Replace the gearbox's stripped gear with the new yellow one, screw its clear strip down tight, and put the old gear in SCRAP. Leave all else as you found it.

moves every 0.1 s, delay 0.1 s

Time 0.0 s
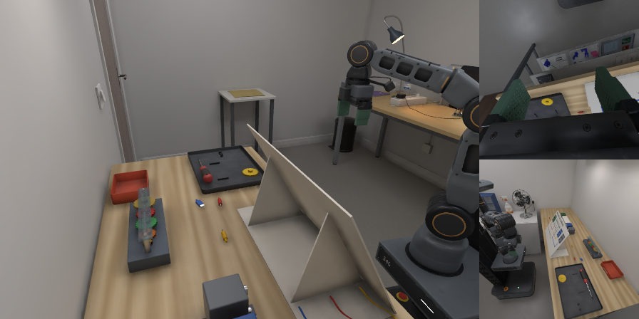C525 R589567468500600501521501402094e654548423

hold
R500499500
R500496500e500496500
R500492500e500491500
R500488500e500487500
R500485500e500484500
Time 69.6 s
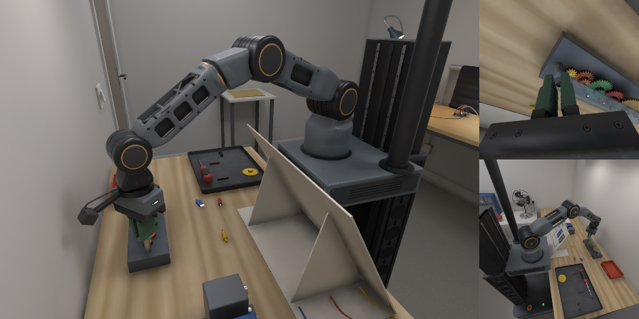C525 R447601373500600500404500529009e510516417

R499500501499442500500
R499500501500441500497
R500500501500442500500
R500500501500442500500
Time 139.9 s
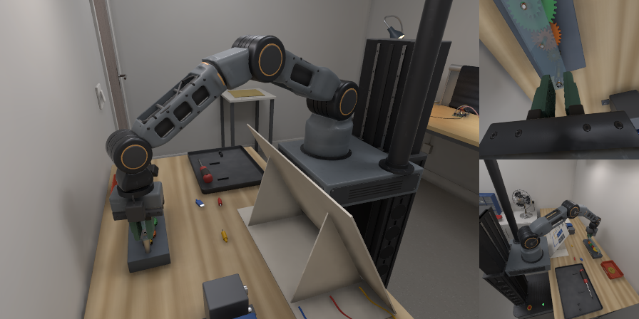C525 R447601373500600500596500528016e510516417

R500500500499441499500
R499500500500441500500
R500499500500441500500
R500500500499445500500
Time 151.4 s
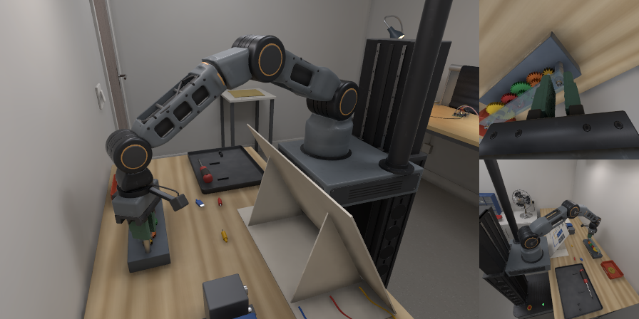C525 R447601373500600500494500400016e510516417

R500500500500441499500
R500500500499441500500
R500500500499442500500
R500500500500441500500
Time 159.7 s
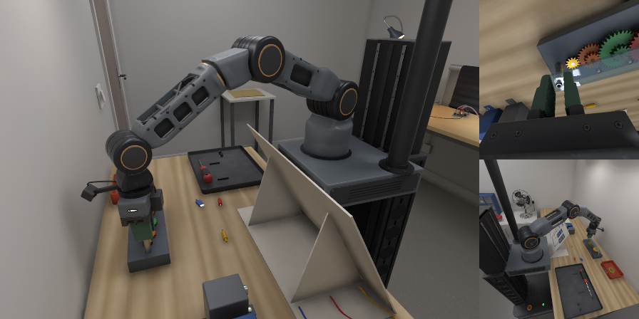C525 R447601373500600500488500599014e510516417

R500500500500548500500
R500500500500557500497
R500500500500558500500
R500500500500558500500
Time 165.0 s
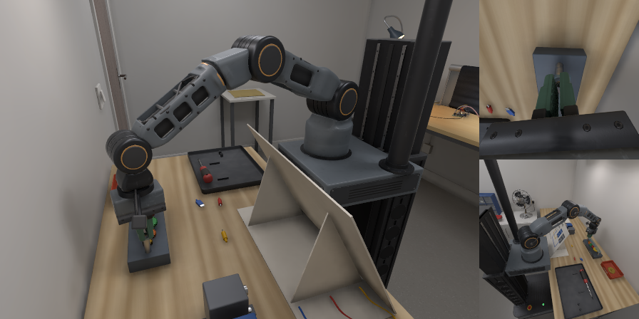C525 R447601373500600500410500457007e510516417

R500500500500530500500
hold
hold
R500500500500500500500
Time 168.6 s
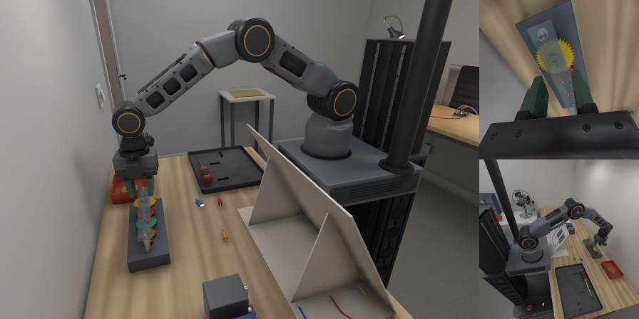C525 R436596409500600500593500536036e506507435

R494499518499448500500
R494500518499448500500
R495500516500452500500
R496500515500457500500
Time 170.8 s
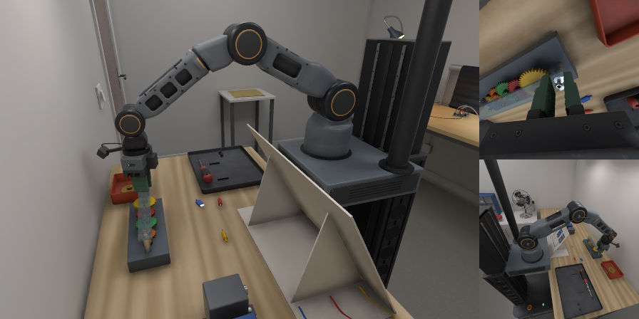C525 R432601421499600500502500600016e503509440

R500500500500547500500
R500500500500556500500
R500500500500558500500
R500500500500558500500
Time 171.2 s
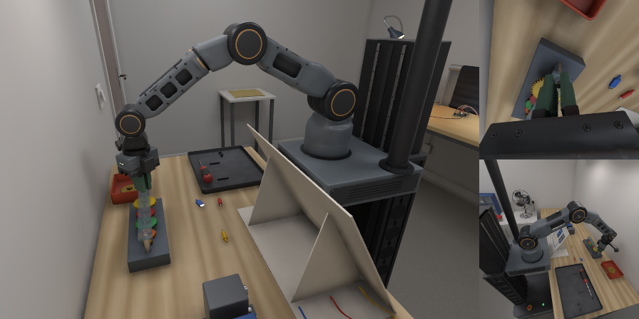C525 R432601421499600500564501577008e503509440

R500500500501558499500
R500500500501557499500
R500500500500558500500
R500500500500559500500
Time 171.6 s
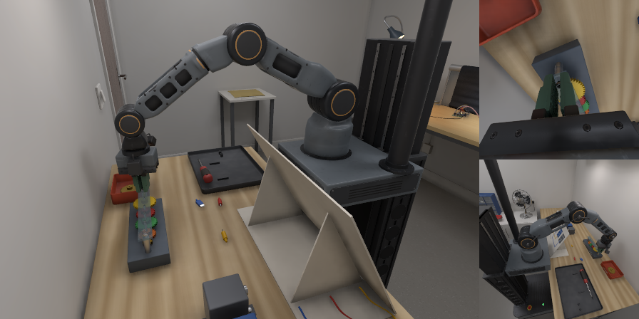C525 R432601421500600500600500499008e502509440

R500500500501558500500
R500500500501557500500
R500500500500558500500
R500500500500558500500
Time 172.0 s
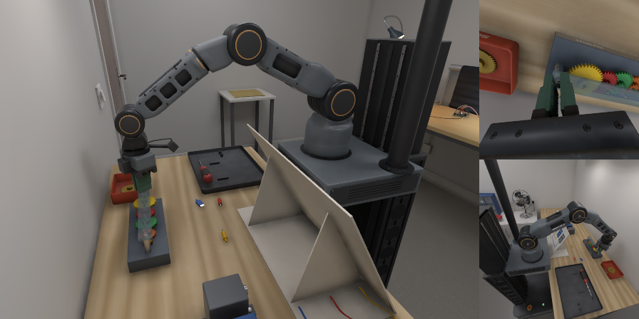C525 R432601421500600500563500422008e502509440

R500500500500558500500
R500500500501559500500
R500500500501559500500
R500500500500557500500
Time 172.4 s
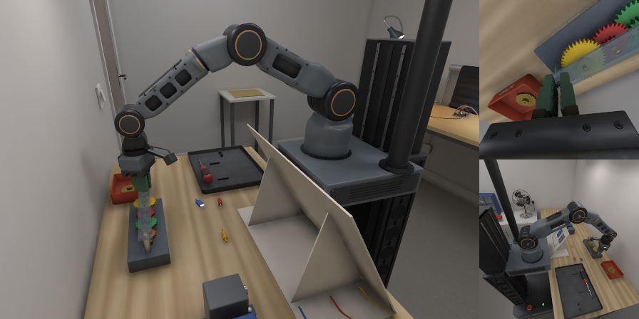C525 R432601421500600500479500402008e502509440

R500500500500557500500
R500500500501558500500
R500500500501558500500
R500500500500558500500
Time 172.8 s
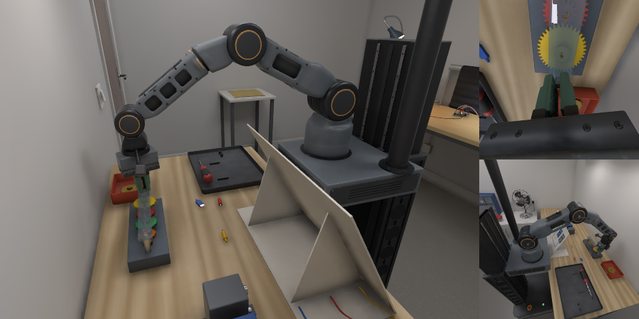C525 R432601421500600500411500454008e502509440

R500500500500558500500
R500500500501558500500
R500500500501558500500
R500500500501559500500
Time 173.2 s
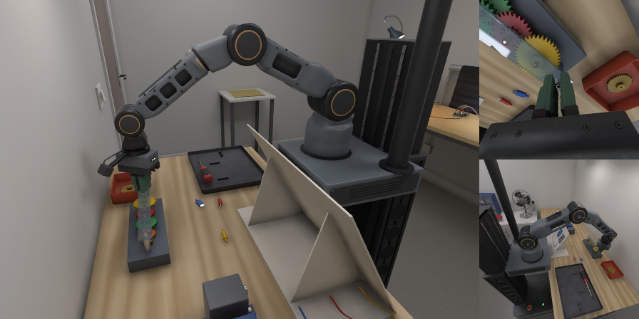C525 R432601421500600500408500540008e502509440

R500500500501553500500
R500500500500533500500
R500500500500511501500
hold
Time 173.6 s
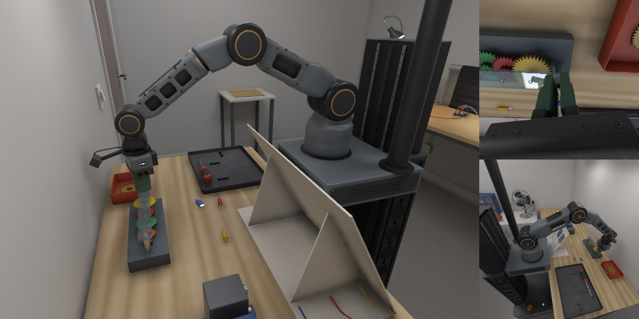C525 R432601421500600500449500586008e502509440

R500500500500500500500
R500500500500500500510
R500500500500500500508
R500500500500495500500
R500500500500474500500
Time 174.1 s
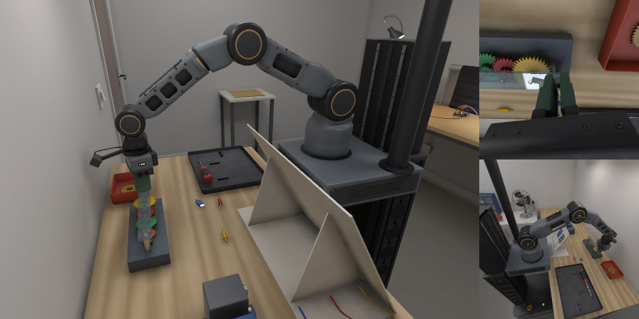C525 R432601421500600500448500586008e502509440

R500500500500453500500
R500500500500445500500
R500500500499443500500
R500500500499441499500
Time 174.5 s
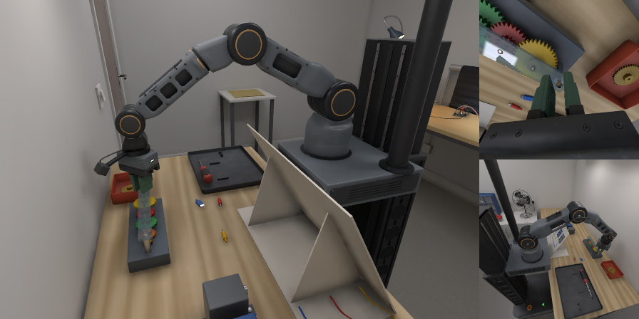C525 R432601421500600500405500532016e502509440

R500499501500443500500
R500500500500443500500
R500500500500442500500
R500500500499441500500
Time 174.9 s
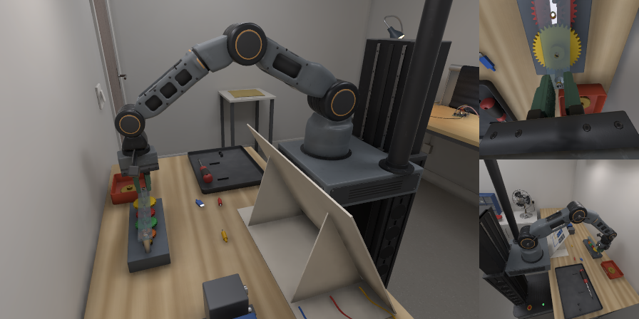C525 R432601421500600500421500439016e502509440

R500499500499442500500
R500499500500442500500
R500500500500441500500
R500500500500443500500
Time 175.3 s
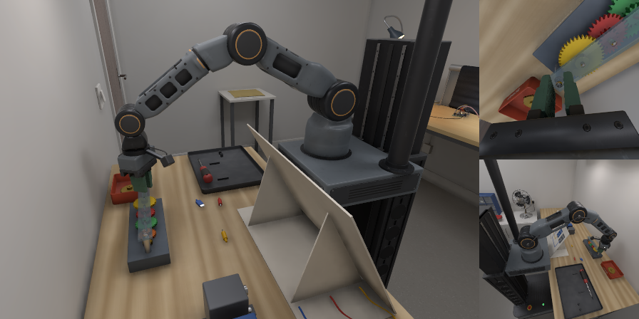C525 R432601421500600500487500401016e502509440

R500500500500442500500
R500500500500441500500
R500500500500442500500
R500500500499443500500
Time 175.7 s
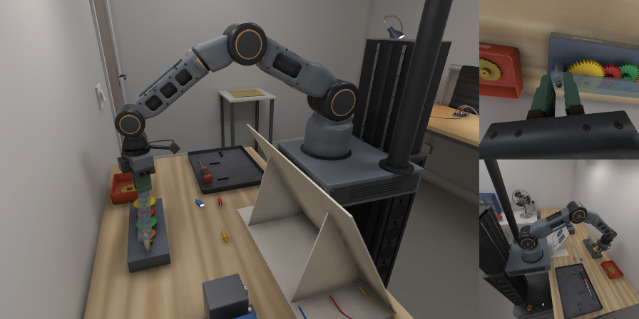C525 R432601421500600500576501435016e503509440

R500500500499441500500
R500500501500442500500
R500499500500442500500
R500499500500443500500
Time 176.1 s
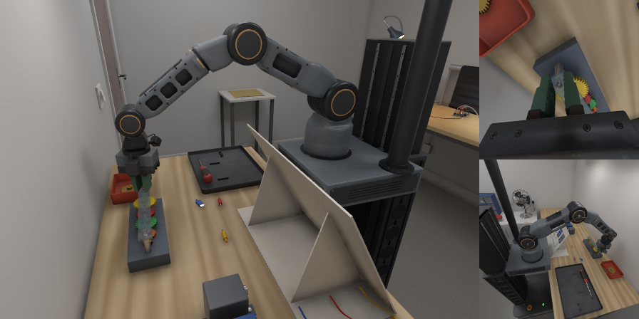C525 R432601421500600500598500518016e503509440

R500500500500443500500
R500500500500442500500
R500500500499442500500
R500500500499442500500
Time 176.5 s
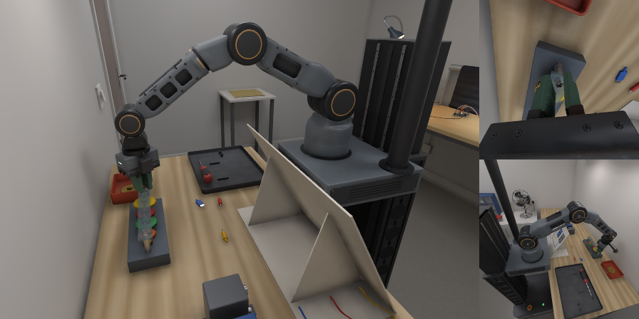C525 R432601421500600500559500581016e503509440

R500500500500445500500
R500500500500466500500
R500500500500489500500
hold
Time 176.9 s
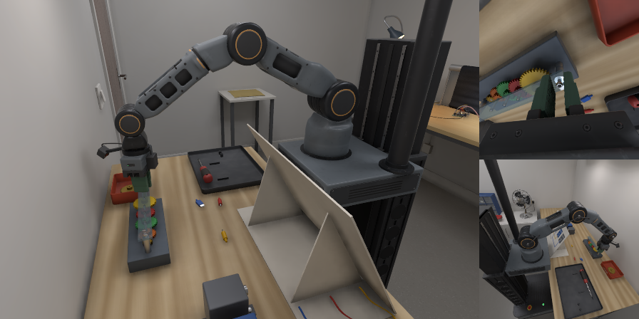C525 R432601421500600500499500600016e502509440

hold
R500500500500501500491
R500500500500505500500
R500500500500525500500
R500500500500547500500
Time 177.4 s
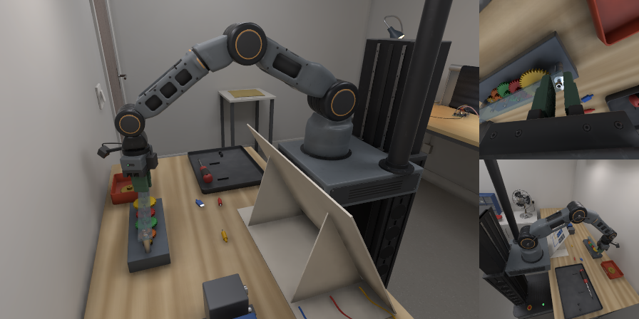C525 R432601421500600500507500600011e502509440

R500500500500556500497
R500500500501558500500
R500500500501559500497
R500500500500558500500
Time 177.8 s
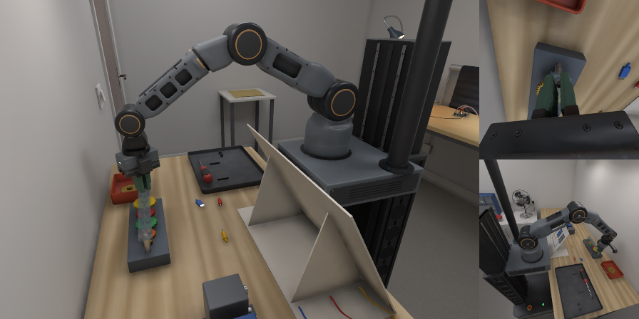C525 R432601421500600500579500561008e502509440

R500500500500558500500
R500500500500558500500
R500500500501559500500
R500500500501557500500
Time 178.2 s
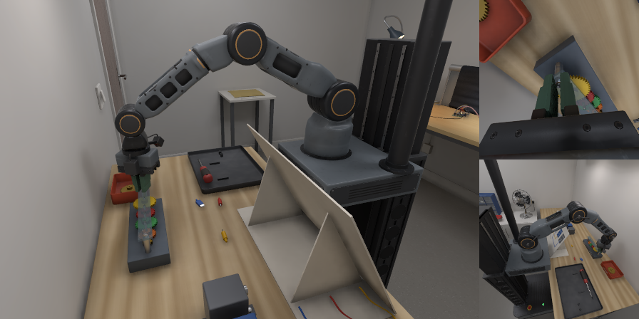C525 R432601421500600500597500477008e503509440

R500500500500557500500
R500500500500558500500
R500500500500559500500
R500500500500557500500
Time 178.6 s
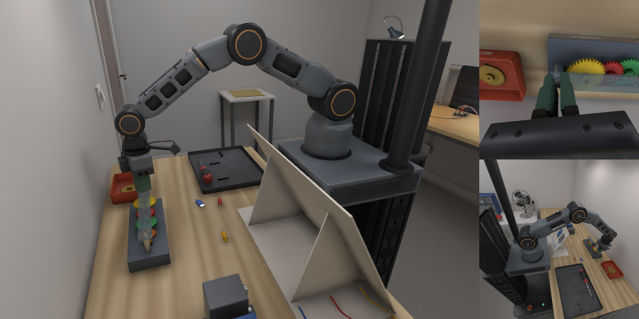C525 R432601421500600500544500410008e502509440

R500500500501558500500
R500500500501558500500
R500500500500559500500
R500500500500559500500
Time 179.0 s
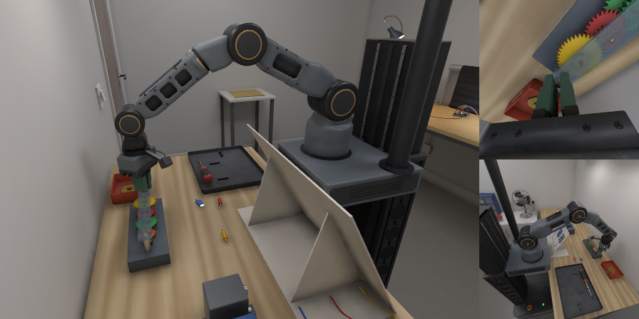C525 R432601421500600500459500409008e502509440

R500500500500558500500
R500500500501558500500
R500500500501558500500
R500500500500558500500
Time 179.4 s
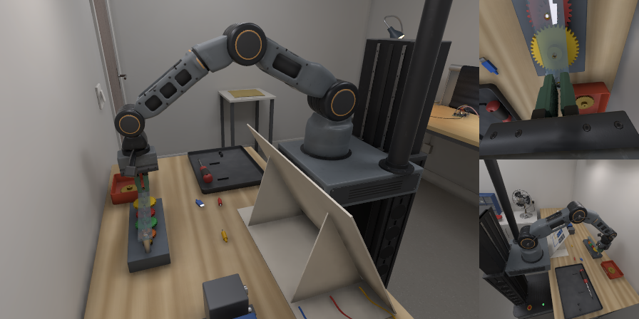C525 R432601421500600500403500474008e502509440

R500500500500558500500
R500500500501558500500
R500500500501558500500
R500500500500554500500
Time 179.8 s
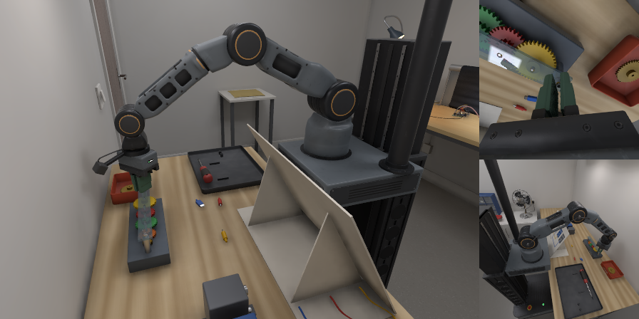C525 R432601421500600500419500559008e502509440

R500500500500533500500
R500500500500512500500
hold
hold
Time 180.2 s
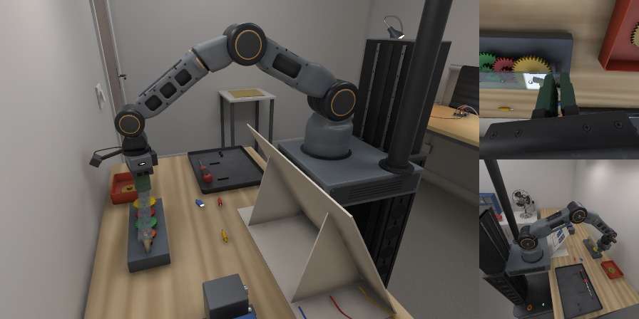C525 R432601421500600499450501586008e502509440

R500500500500499500508
R500500500500494500500
R500500500500474500500
R500500500500453500500
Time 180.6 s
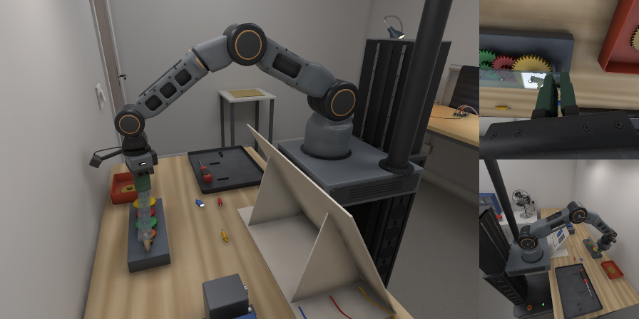C525 R432601421500600500442501582008e502509440

R500500500500444500500
R500500500500443500500
R500500500499442500500
R500500500499442500500
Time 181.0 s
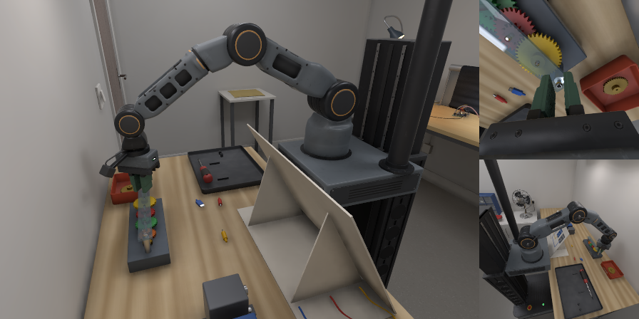C525 R432601421500600500401500510016e502510440

R500500501499443500500
R500500500500442500500
R500499500500443500500
R500499500499442500500
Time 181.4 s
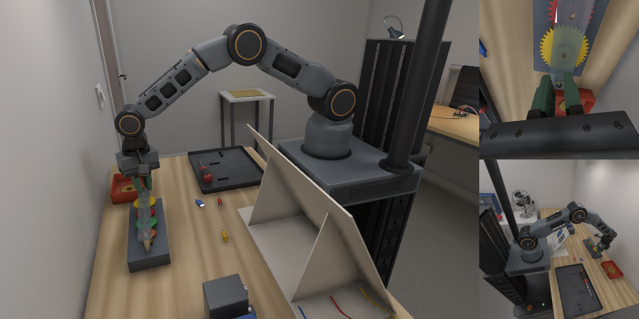C525 R432601421500600500428500430016e502509440

R500500500499442500500
R500500500500442500500
R500500500500442500500
R500500500500442500500
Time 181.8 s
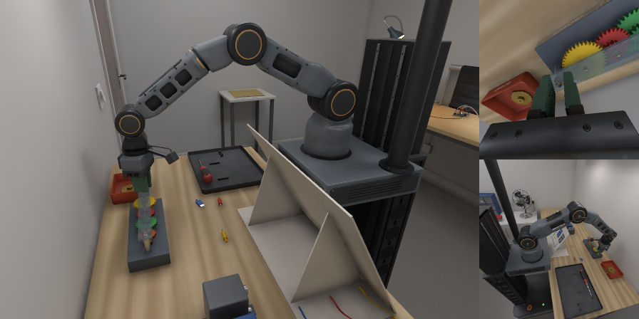C525 R432601421500600500509500400016e502509440

R500500501500442500500
R500500500500442500500
R500499500499443500500
R500500500499442500500
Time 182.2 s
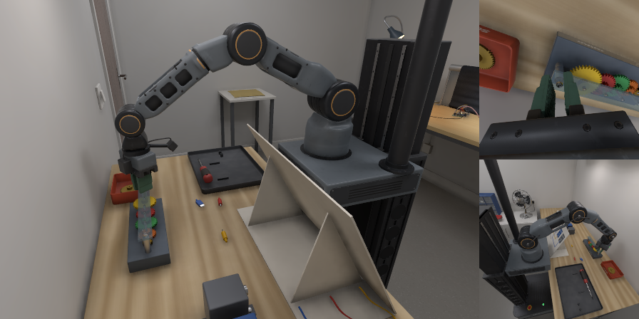C525 R432601421500600500582500443016e502509440

R500500500500442500500
R500500500500443500500
R500500500500442500500
R500500500500442500500
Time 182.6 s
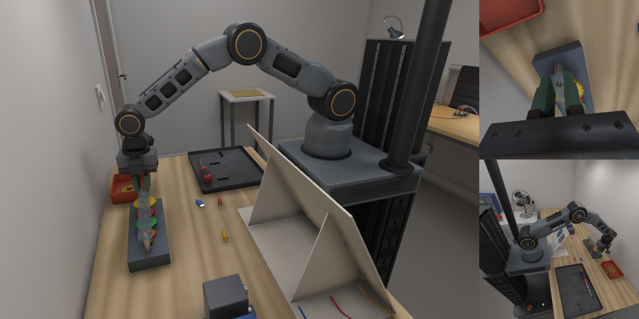C525 R432601421500600500596500528016e502509440

R500500500500442500500
R500499500499442500500
R500499500499442500500
R500500500500446500500
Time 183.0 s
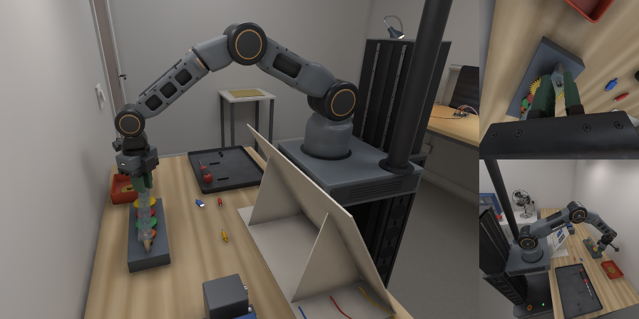C525 R432601421500600500539500592016e502509440

R500500500500467500500
hold
hold
R500500500500500500500
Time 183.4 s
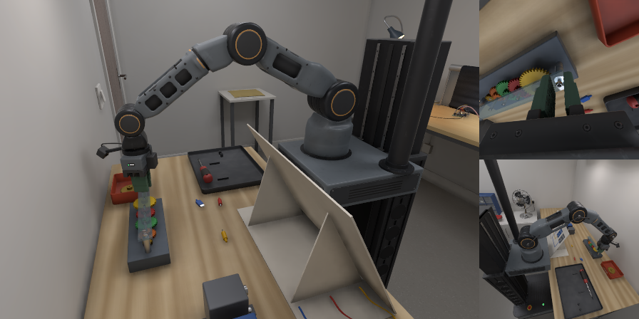C525 R432601421500600500499500600016e502509440

hold
R500500500500500500491
R500500500500501500500
R500500500500505500500
R500500500500525500500
R500500500500547500500
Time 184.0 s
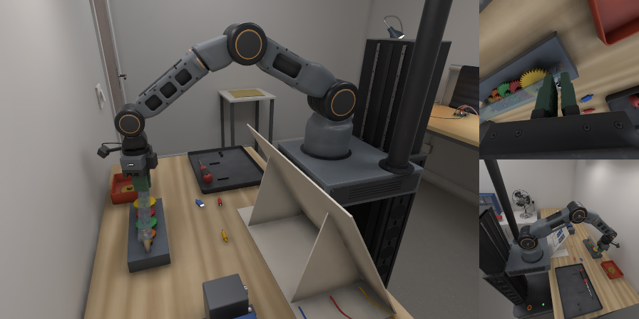C525 R432601421500600500515500599008e502509440

R500500500501557500497
R500500500501557500500
R500500500500557500500
R500500500500558500500
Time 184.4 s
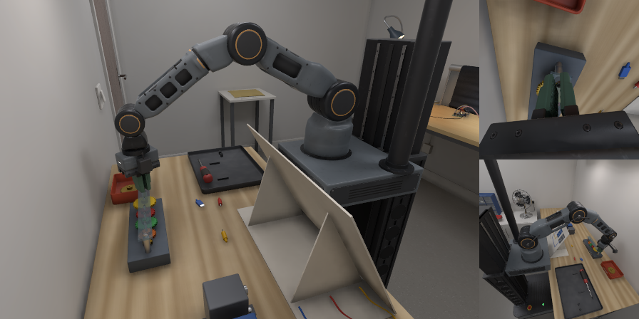C525 R432601421500600500579500561008e502509440

R500500500501558500500
R500500500501557500500
R500500500500558500500
R500500500500558500500
